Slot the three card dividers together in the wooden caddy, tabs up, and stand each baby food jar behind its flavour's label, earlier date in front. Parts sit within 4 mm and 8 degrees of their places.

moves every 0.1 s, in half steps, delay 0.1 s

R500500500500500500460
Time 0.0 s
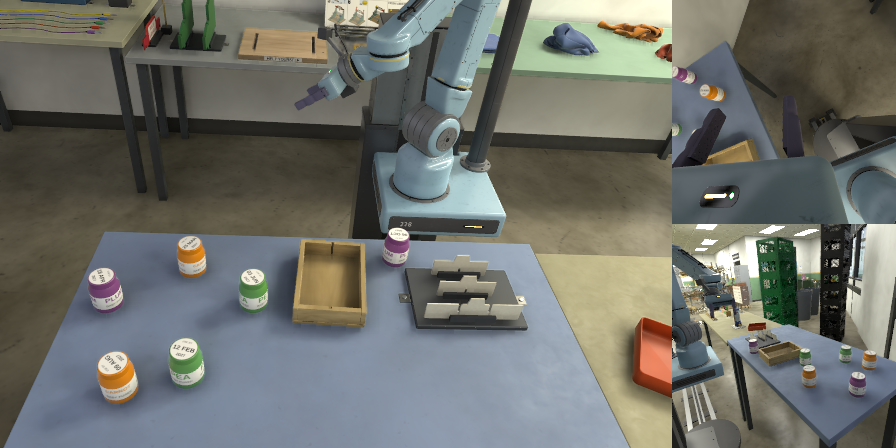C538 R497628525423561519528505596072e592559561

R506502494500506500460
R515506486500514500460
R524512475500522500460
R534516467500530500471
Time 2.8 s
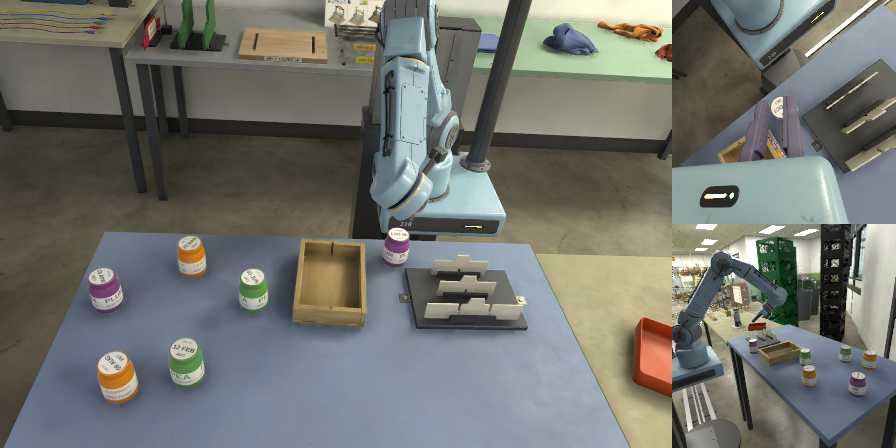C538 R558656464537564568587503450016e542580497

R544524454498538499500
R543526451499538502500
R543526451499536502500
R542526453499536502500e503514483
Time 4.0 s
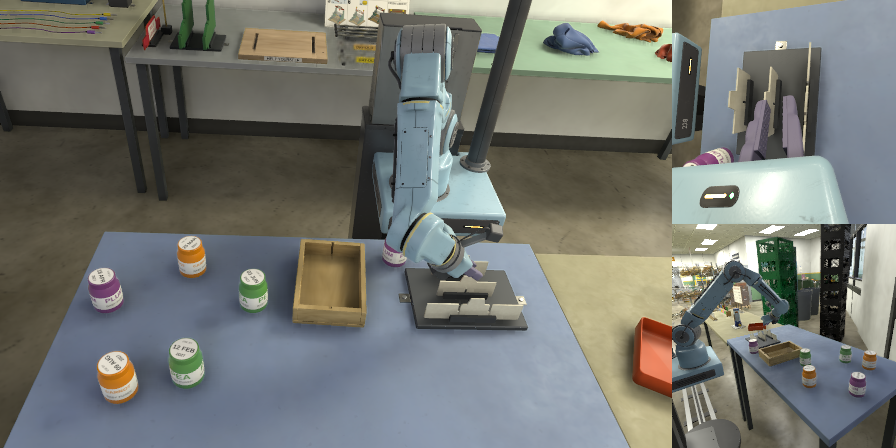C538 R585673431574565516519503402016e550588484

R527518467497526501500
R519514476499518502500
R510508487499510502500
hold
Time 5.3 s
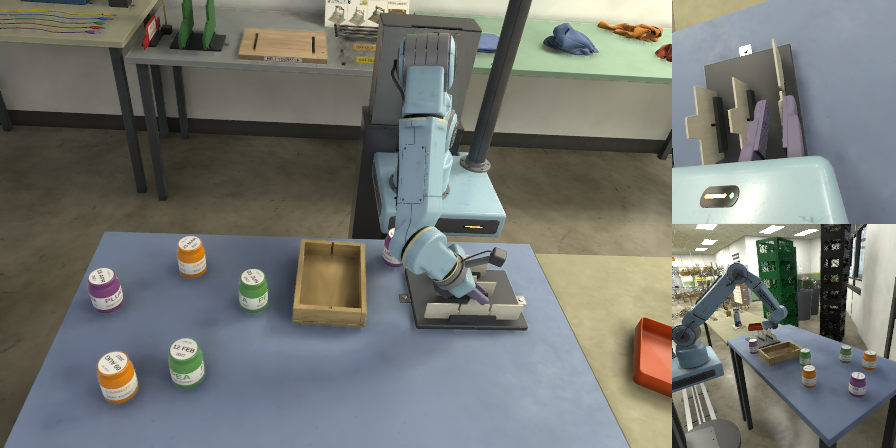C538 R587683427576566501503498400016e549591481

R501516503
hold
hold
R500500500500500500484
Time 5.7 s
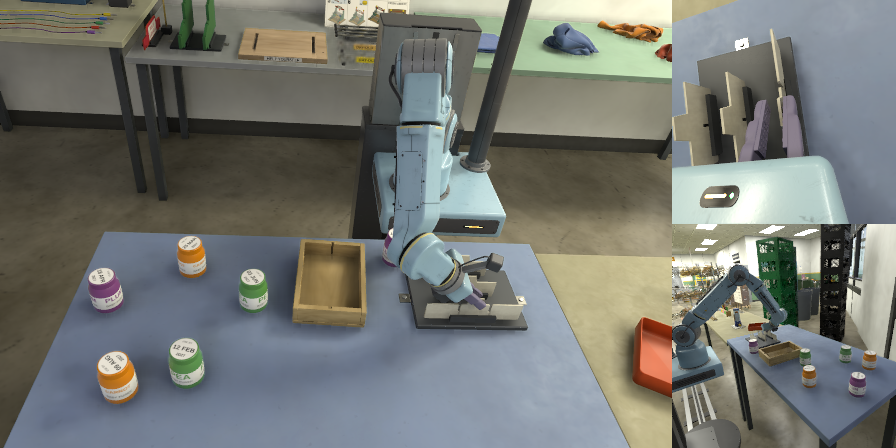C538 R587685428575566501503498400016e549592480

R499500502
hold
hold
hold
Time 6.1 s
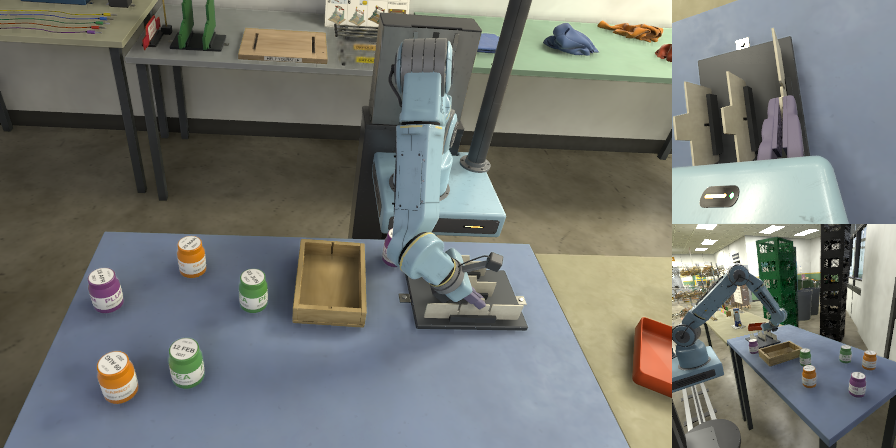C538 R587685428575566501503498400002e549592480

hold
hold
R500478500
R497456501500502500500
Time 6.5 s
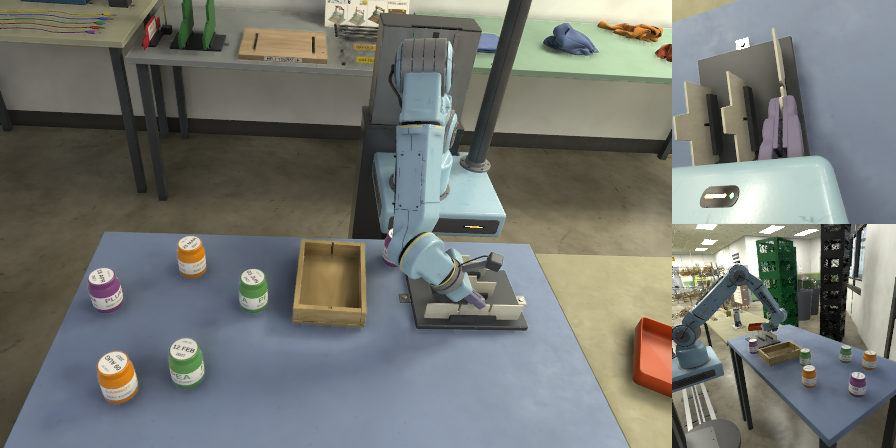C538 R587684428576566501503498400002e549591481

R479456504499514502500
R461470507500526500500
R450478509500532500500
R447486510499534502500
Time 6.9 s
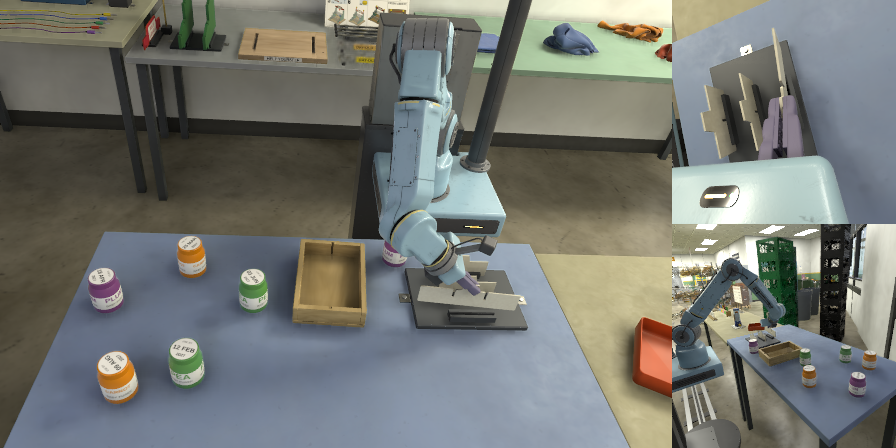C538 R580676429574566489486498401002e548583489

R447490510500536500500
R447490510500536500500
R445490509499536502500
R445492509499534502500
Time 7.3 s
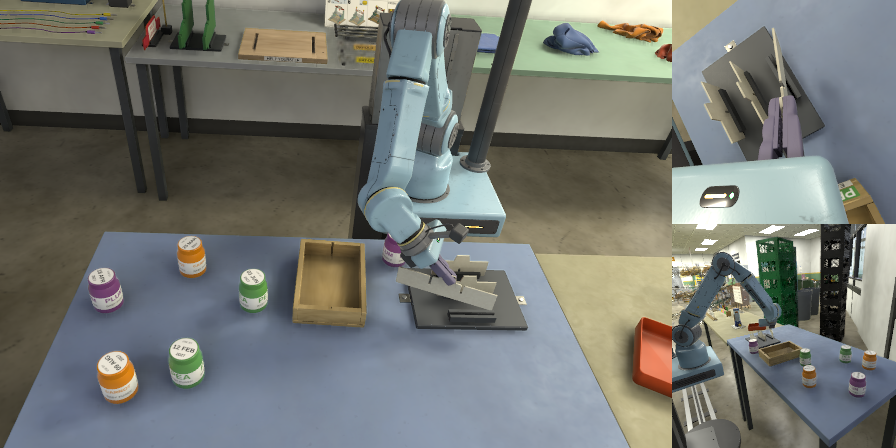C538 R568674432568566469460498408002e547578497

R444492511500534500500
R444494511502536501500
R444494511502536501500
R444496511499534502500
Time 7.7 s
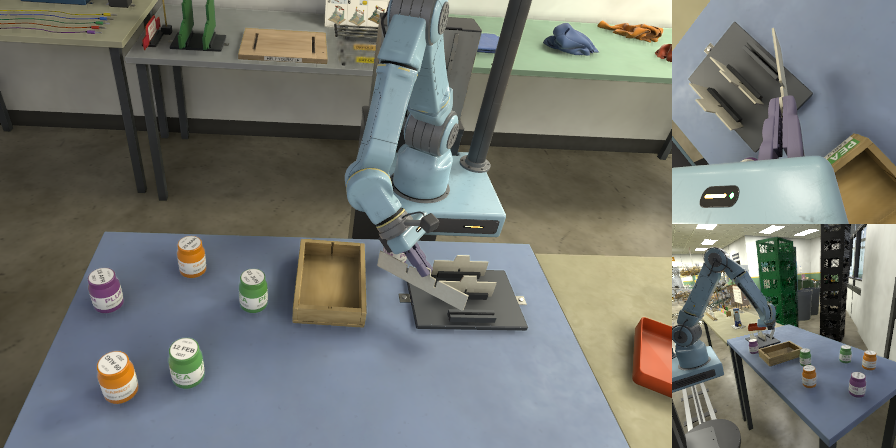C538 R556673435557567452437498422002e546575504

R443498510499536502500
R444500511500536500500e490490524
R443500512500536500500
R443500512499536502500
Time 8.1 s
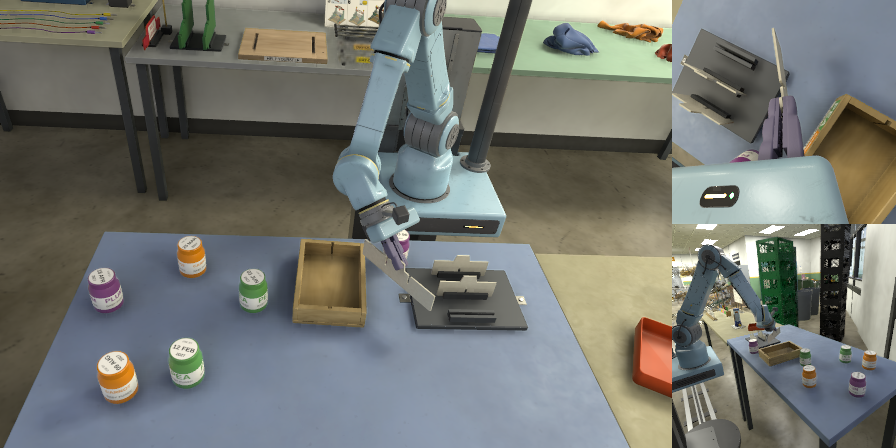C538 R543672437542566438418498442002e544572509

R446500512501534503500
R443502512502534501500
R442504514500536500500
R443506512499536502500
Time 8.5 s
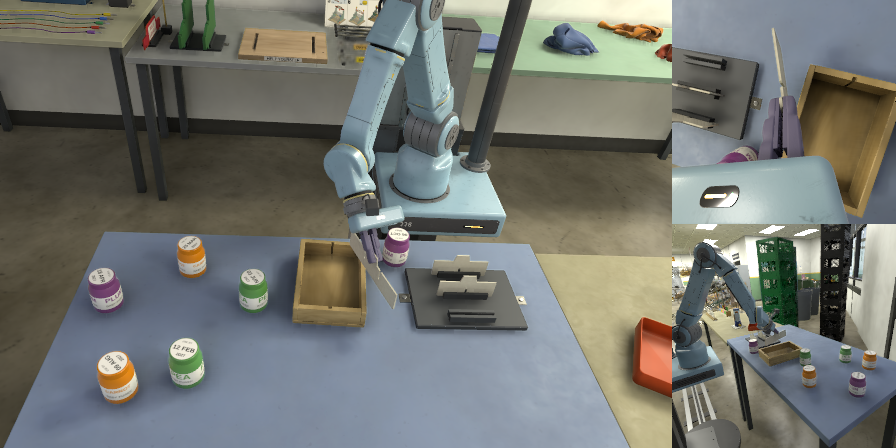C538 R530673441523567429406497466002e544571512

R443508512499534502500
R445508513499534502500
R448508513500532500500
R455506513502528501500
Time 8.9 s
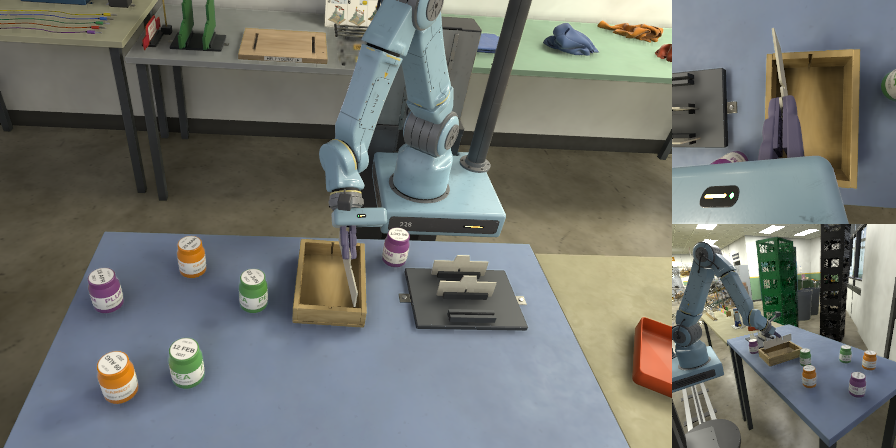C538 R518674444505566425400497491002e544571512

R464506509501522503500
R478504505499514502500
R490502501500506500500
hold
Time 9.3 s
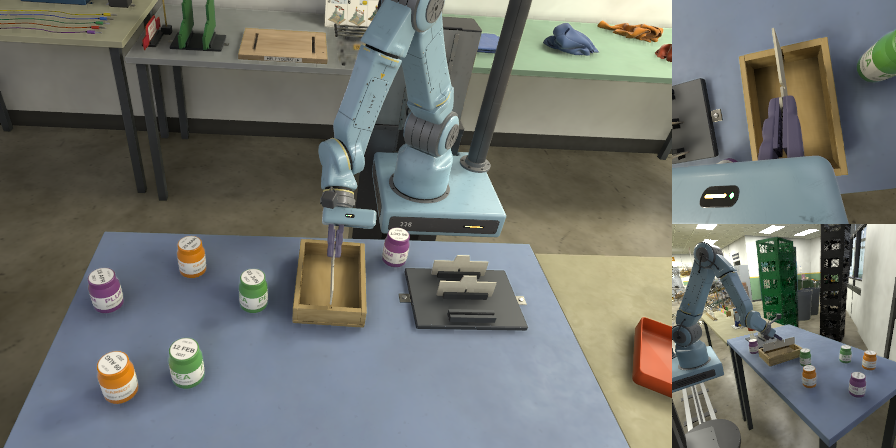C538 R513675445495567426400496503002e544571511

hold
R500500500
R500502500498502496500
R500504500496502495500
R501508498495500497500
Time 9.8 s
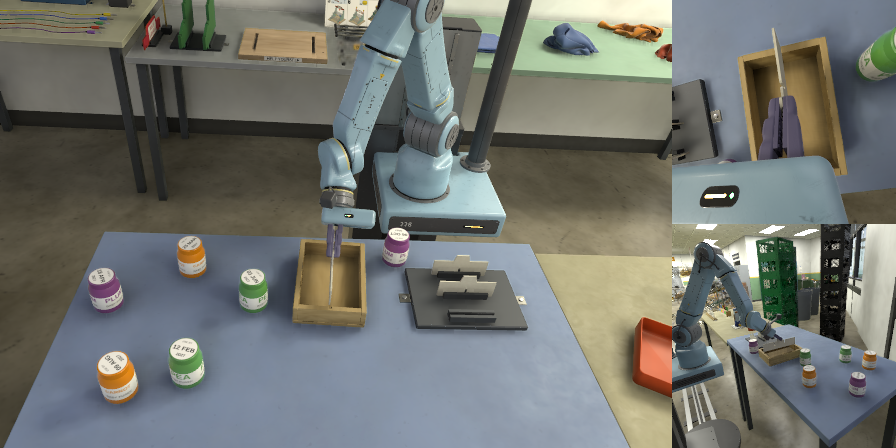C538 R513676445496566425400498504002e543572511

R501510498
R500512500500500500500
R499512502
R500512500
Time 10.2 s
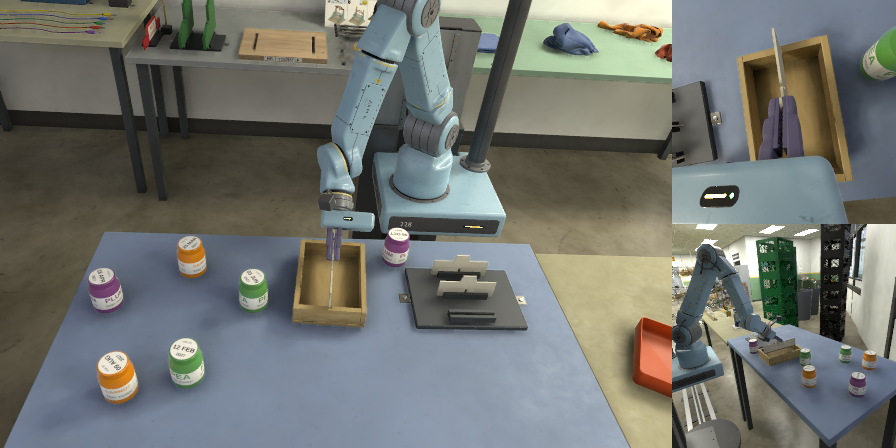C538 R513678445496565424400499504002e542573509

R500512500
R500510500
R500510500
R500512500
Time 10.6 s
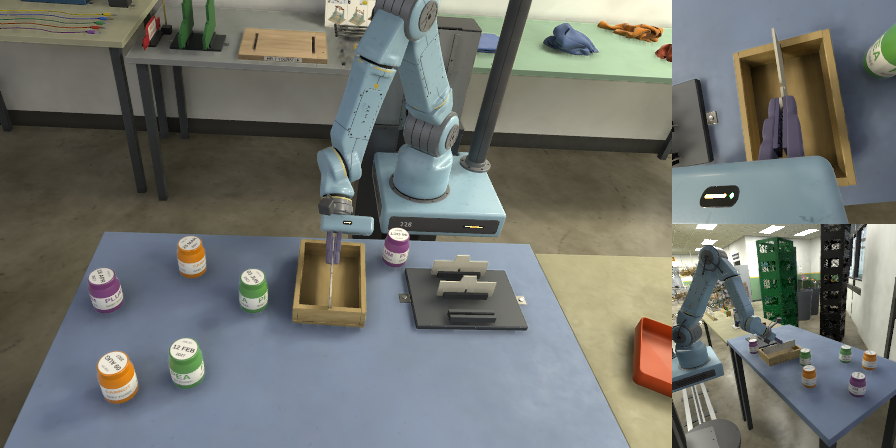C538 R513680445496565424400499504002e541575507

R500512500
R502512501
R500512500
R500510500
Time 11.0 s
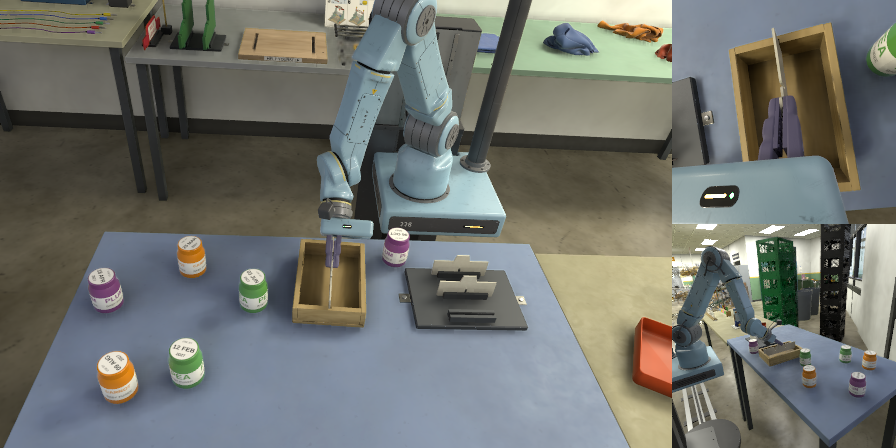C538 R513683445496565424400499504002e540576505

R500510500
R500510500
R500512500
R500510500
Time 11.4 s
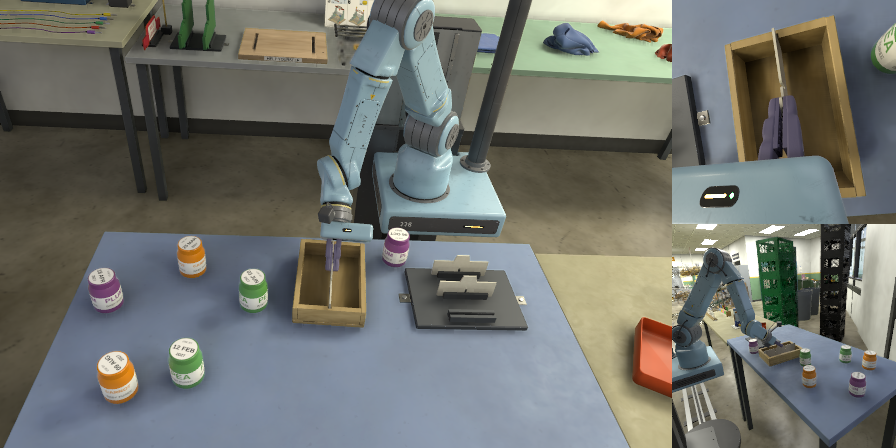C538 R513685445496565424400499504002e538578503

hold
hold
R500502500500500500510
hold
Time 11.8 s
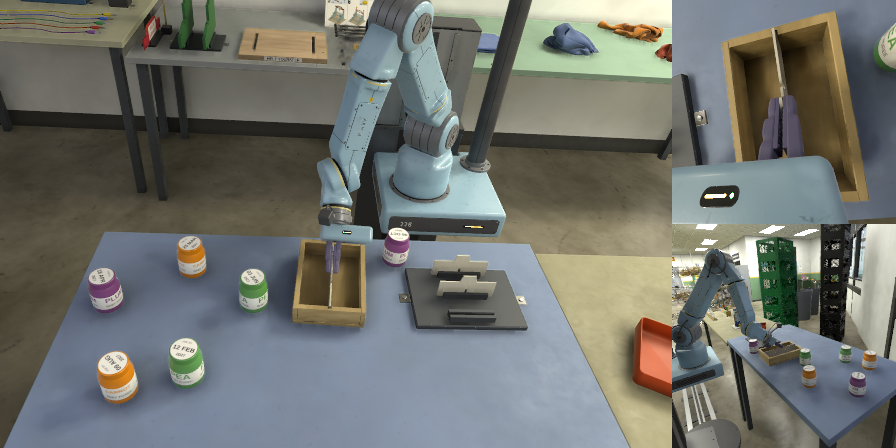C538 R513686445496565424400499504004e538578502

hold
hold
hold
hold
R498474499
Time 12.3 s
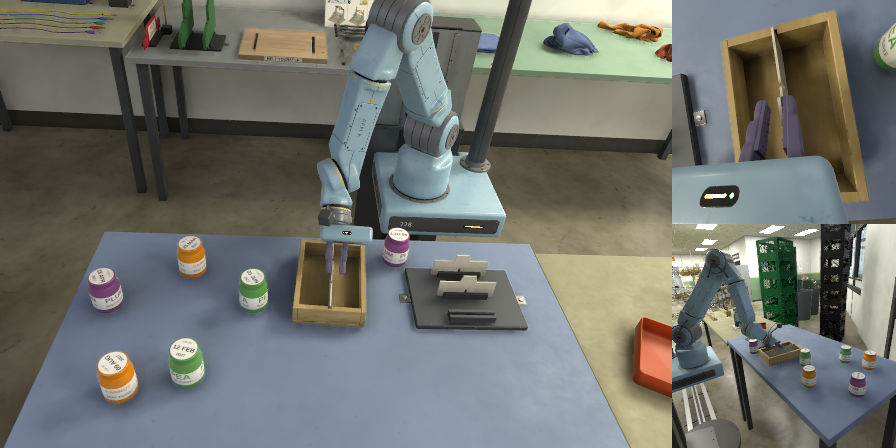C538 R513686445496565424400499504016e538578502

R498452499500498500500
R512444500502490501500
R527452498505480503500e519468546
R543470498506472506500
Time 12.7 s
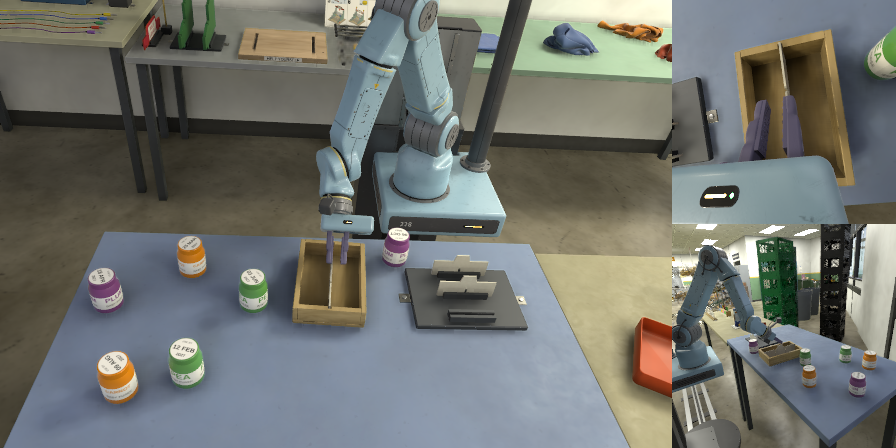C538 R515677445500566424400498498016e543572511

R550486498506466506500
R556496496508464507500
R555498498508464507500
R556496496506464506500
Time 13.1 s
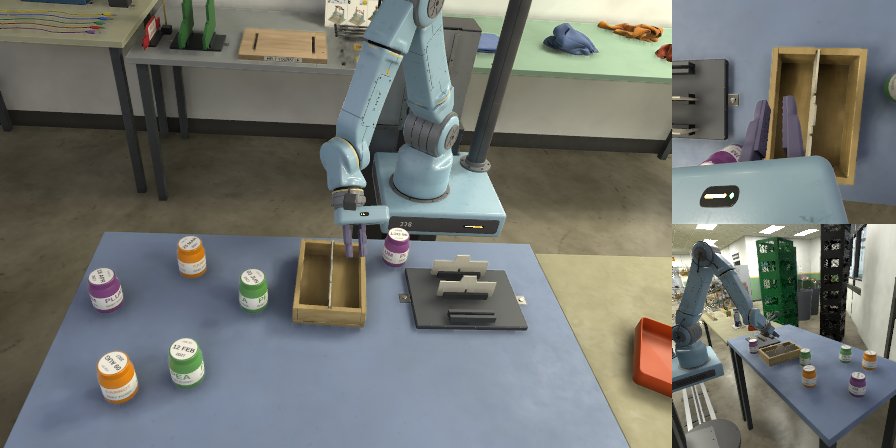C538 R526674444515570430404493473016e545570513

R553496497506464506500
R555498498508464507500
R555498498508464507500
R555500498508464507500
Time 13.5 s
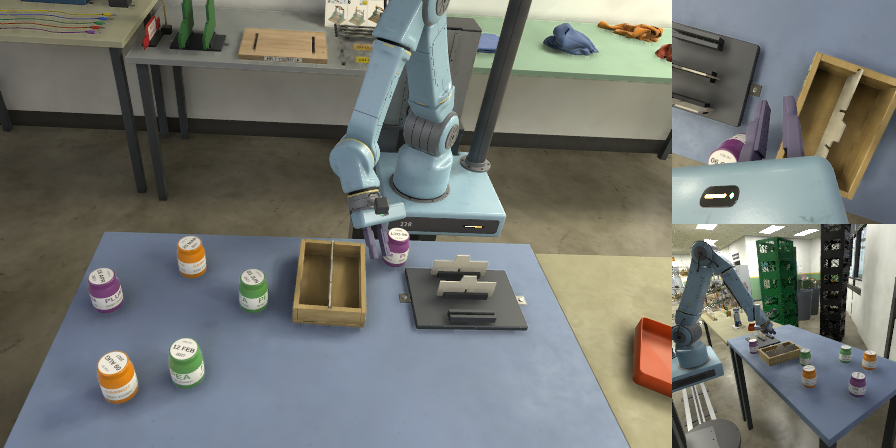C538 R538673443529575440415491448016e548569513

R554500500508464507500
R552500499506466506500
R552500499506466506500
R551502501508464507500
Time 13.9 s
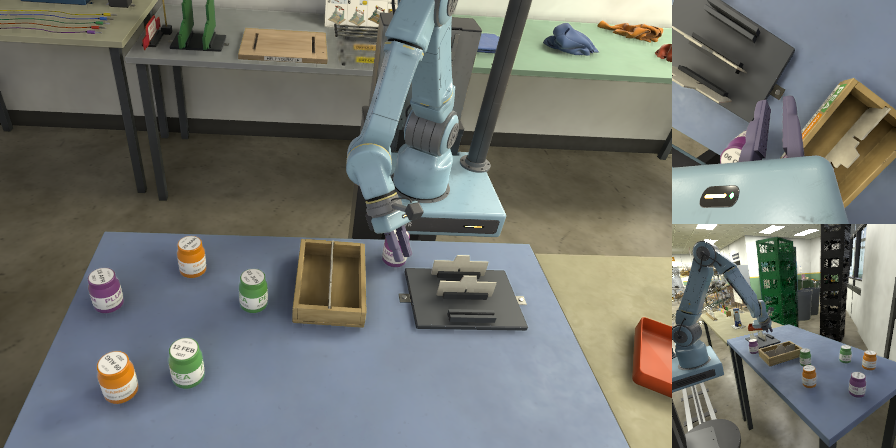C538 R550673443539579453433490427016e552569511

R549502500508464507500
R549502500508464507500
R551502501505464508500
R551506501506464506500
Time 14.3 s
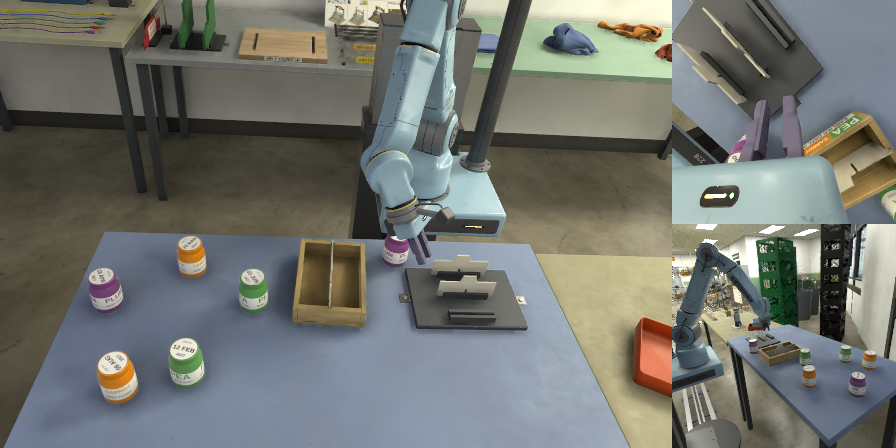C538 R561674443545584470456491410016e556570507

R549508500508466507500
R549510500508466507500
R551510501508464507500
R545512499506466506500
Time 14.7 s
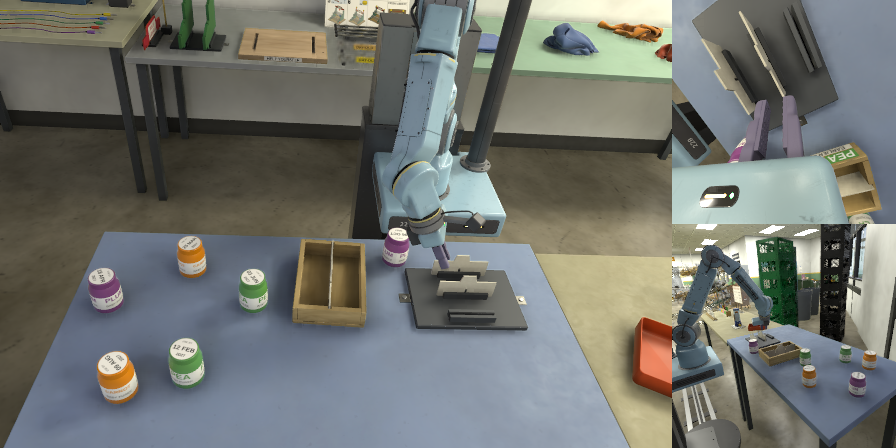C538 R573675442547587486482494402016e560572502

R540510499506472506500
R529506501504478505500
R519504500502486504500
R509502501502494501500
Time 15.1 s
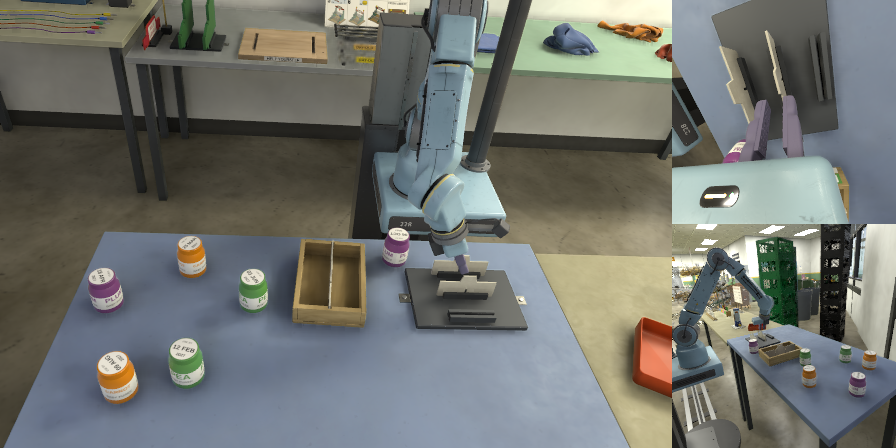C538 R580677442545589499502498400016e564574498

R503502499500498500500
R500500500
hold
R500502500
R500514500
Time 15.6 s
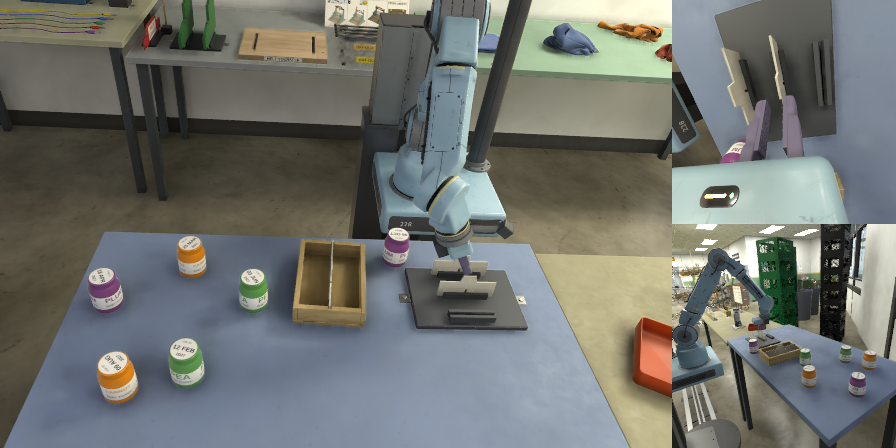C538 R581677442544590500504498400016e564574498

R499526502501500503500
R499534502
R501536503
R500532504
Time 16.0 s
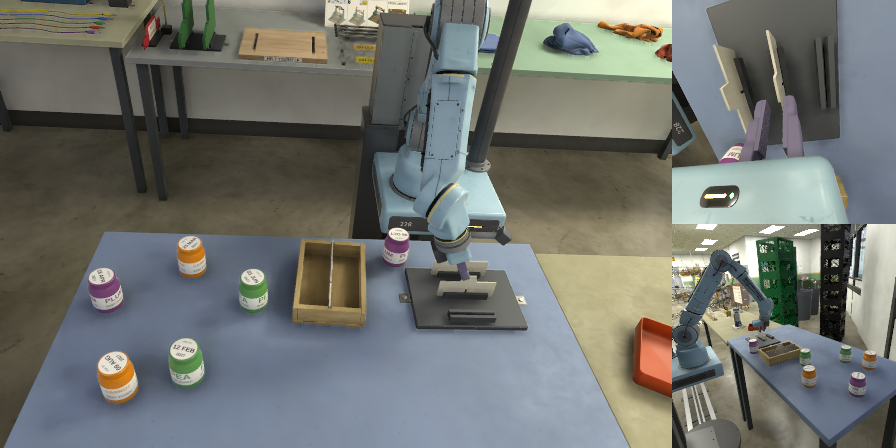C538 R581683442543590500504498400016e563577494

R500522504
R499510502
hold
hold
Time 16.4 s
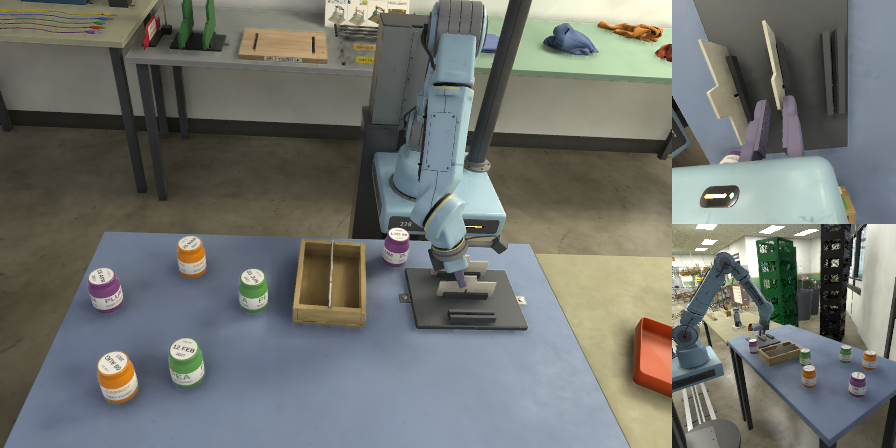C538 R581687443543590500504498400016e562578492

R500500500500500500484
hold
R501500503
hold
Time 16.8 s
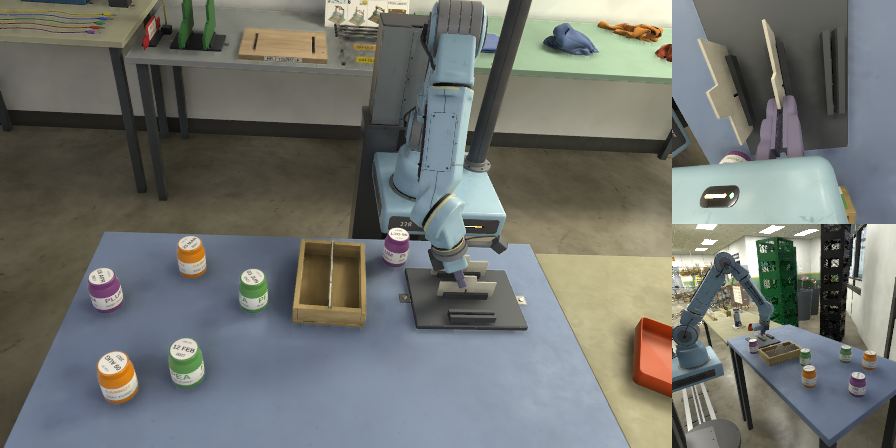C538 R581687443543590500504498400003e562578492

R500500500
hold
hold
hold
R500476500
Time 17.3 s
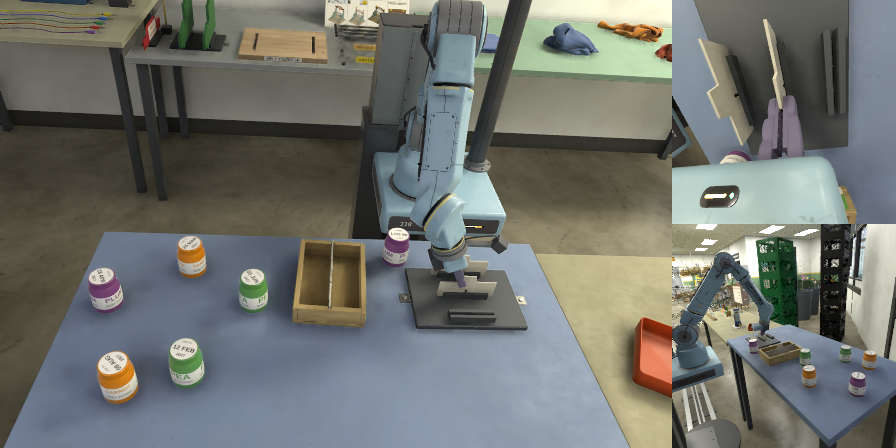C538 R581687443543590500504498400002e562578492

R493452500
R462444498e485478536
R425450492500502500500
R405456491500504500500
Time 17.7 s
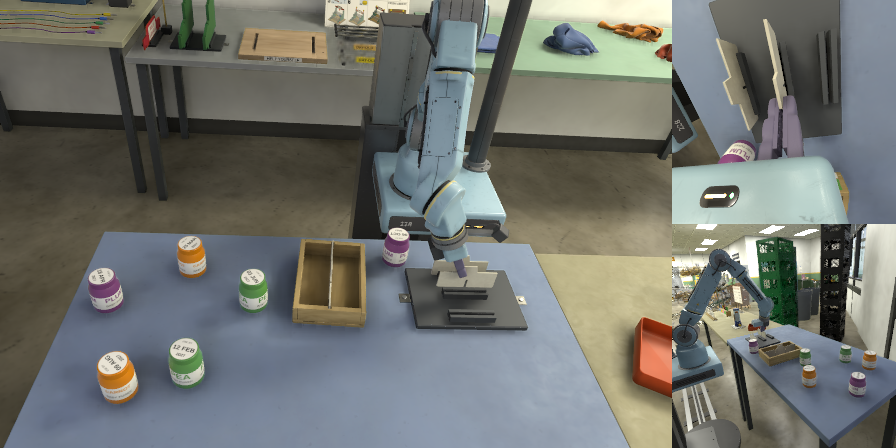C538 R575678443543590500504498400002e560574499

R399460493500504500500
R397468492
R396478491500502500500
R393488491500504500500
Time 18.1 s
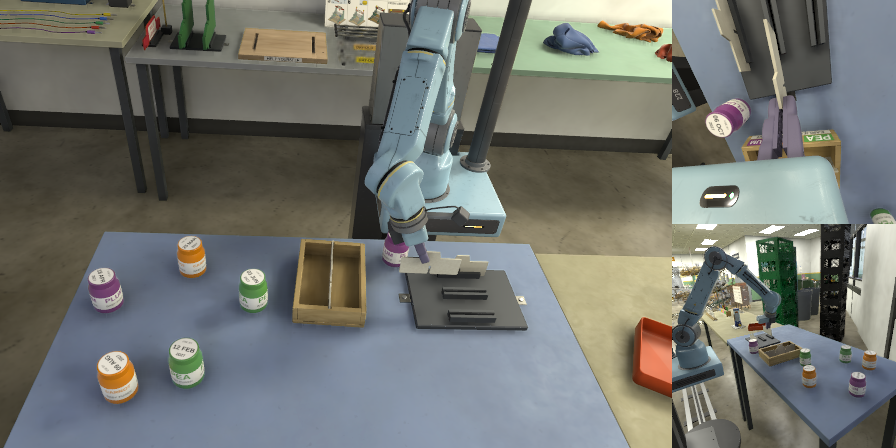C538 R553670442543590499502498400002e552574501

R395496492500504500500
R391502490
R393506491499504502500
R402512492
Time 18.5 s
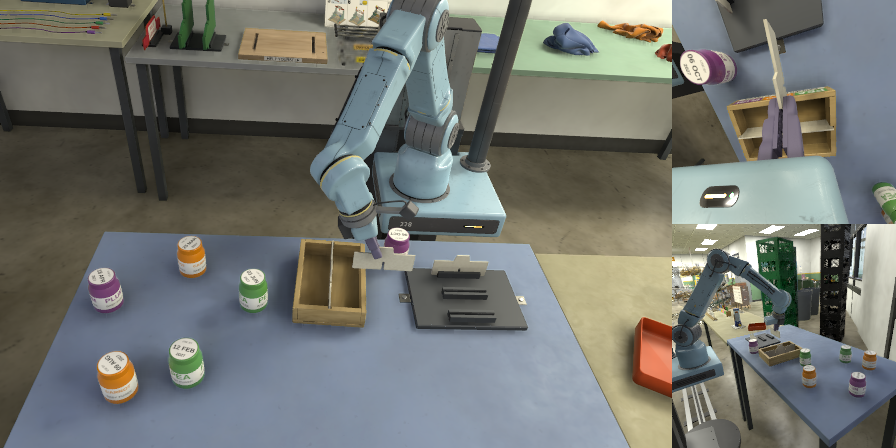C538 R529669440543590498499498400002e541579498

R413512494500502500500
R433512495500502500500
R458508496
R482504499
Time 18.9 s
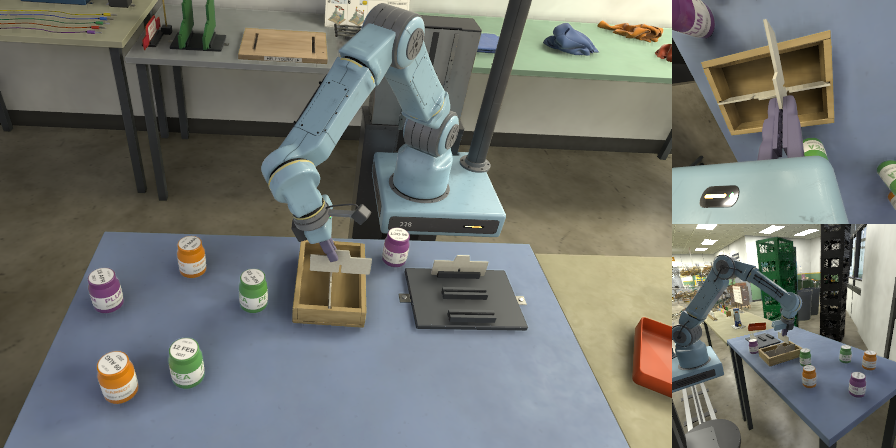C538 R512671439543590497497498400002e533585496

R494502499
hold
hold
R500512500
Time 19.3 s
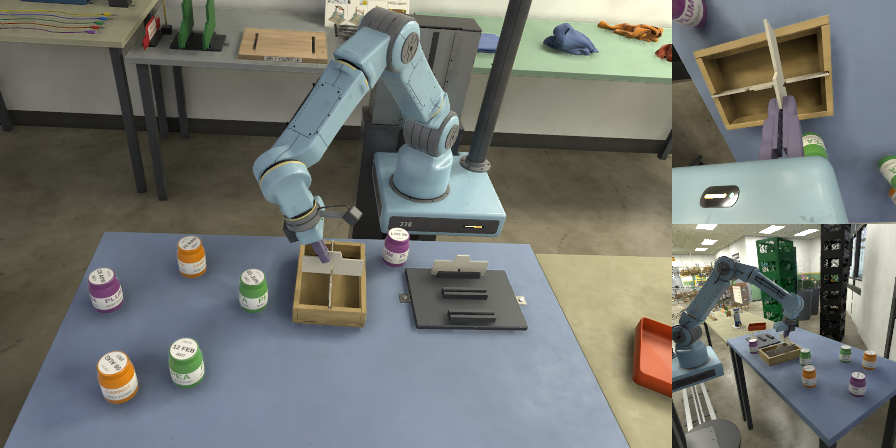C538 R510672439542591497497497400002e533586495

R499526502
R499534502499500497500
R500534500
R500528500
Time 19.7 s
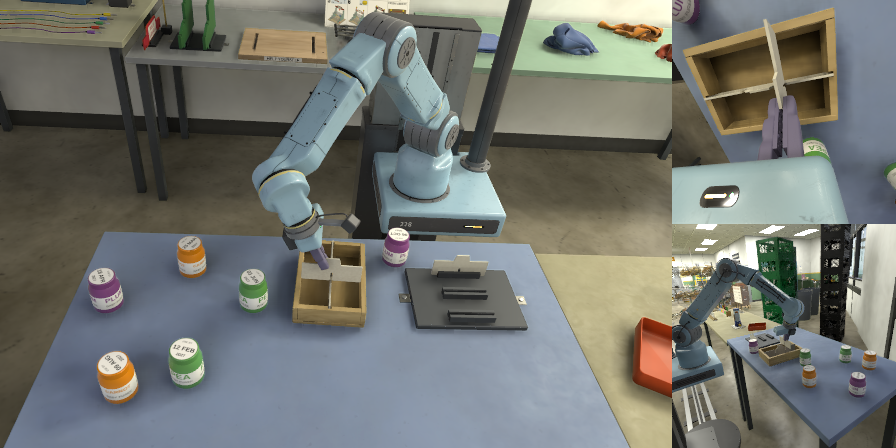C538 R510678439543590496497497400002e531588494

R502522501
hold
R500506500
hold
